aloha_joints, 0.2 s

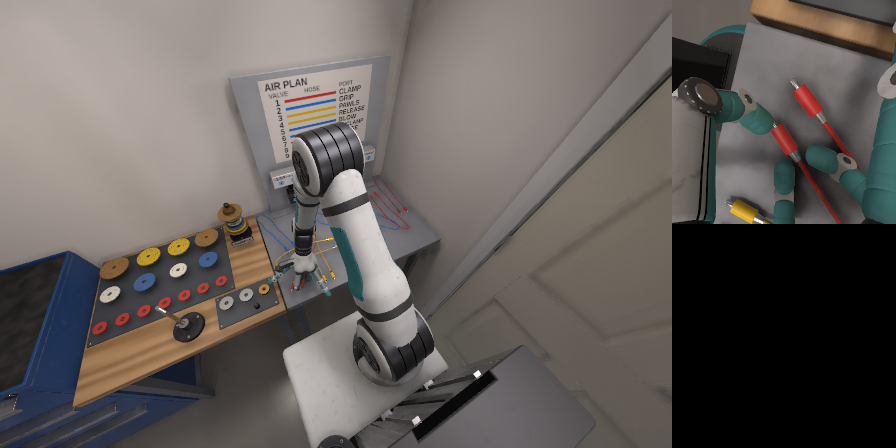R joints -4 37 122 25 41 22, 407 96 11, -31 25 -92, 71 -58 -40, 37, tips 0 -27 133, 112 -36 130, 15 22 132, -15 22 132, -111 -36 131. Torso joints 738. Base. Camera 11 153 820, 57 -29 -77, -45 -89 0
[-0.075, 0.640, 2.132, 0.430, 0.722, 0.383, 0.24, 0.000, -0.027, 0.133, 0.112, -0.036, 0.130, 0.015, 0.022, 0.132, -0.015, 0.022, 0.132, -0.111, -0.036, 0.131, 0.738, 0.000, 0.000, 0.000]

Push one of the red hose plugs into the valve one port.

[-0.076, 0.646, 2.129, 0.431, 0.721, 0.381, 0.24, 0.000, -0.027, 0.133, 0.113, -0.037, 0.129, 0.015, 0.022, 0.132, -0.015, 0.022, 0.132, -0.113, -0.037, 0.129, 0.738, 0.000, 0.000, 0.000]
